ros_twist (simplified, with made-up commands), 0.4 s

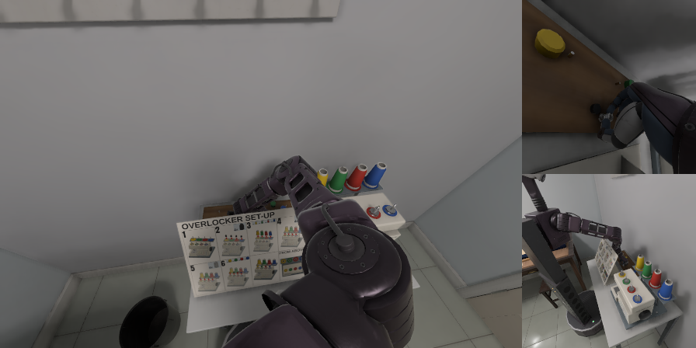R 393 -338 17, -30 3 -95, 34 -93 -14, 4, tips 15 26 91, 15 48 92, 5 37 56, -8 34 51, -18 34 46. Base. Head -45 46. Camera 108 -60 752, 49 -49 -72, -71 -71 0

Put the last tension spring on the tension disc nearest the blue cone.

twist: {linear: {x: -0.014, y: -0.018, z: 0.057}, angular: {x: 0.00, y: 0.00, z: -0.02}}
gripper: {position: 0.000}
thumb: {thumb_x: 0.000, thumb_y: 0.000, thumb_z: 0.000}
index: {index_x: 0.000, index_y: 0.000, index_z: 0.000}
middle: {middle_x: 0.000, middle_y: 0.000, middle_z: 0.000}
ring: {ring_x: 0.000, ring_y: 0.000, ring_z: 0.000}
little: {little_x: 0.000, little_y: 0.000, little_z: 0.000}
cmd_vel: {linear: {x: 0.000, y: 0.000}, angular: {z: 0.000}}
head: {pan: 0.00, tilt: 0.00}
